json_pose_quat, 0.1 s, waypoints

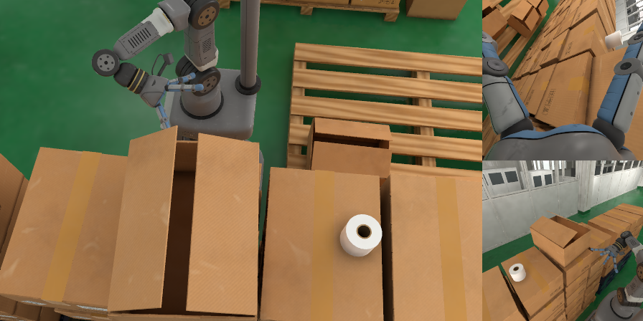R 237 17 1292, 19 85 -50, 98 -13 14, 126, tips 0 -104 99, 102 0 103, 0 102 103, -102 0 103. Camera 844 215 2361, -41 -4 -91, -10 99 0
{"arm": {"position": [0.237, 0.017, 1.292], "rotation": [0.281, -0.627, -0.597, -0.415], "gripper": 0.126, "thumb": [0.000, -0.104, 0.099], "index": [0.102, 0.000, 0.103], "middle": [0.000, 0.102, 0.103], "ring": [-0.102, 0.000, 0.103]}}

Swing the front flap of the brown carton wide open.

{"arm": {"position": [0.237, 0.017, 1.313], "rotation": [0.281, -0.627, -0.596, -0.415], "thumb": [0.000, -0.105, 0.099], "index": [0.105, 0.000, 0.099], "middle": [0.000, 0.105, 0.099], "ring": [-0.105, 0.000, 0.099]}}
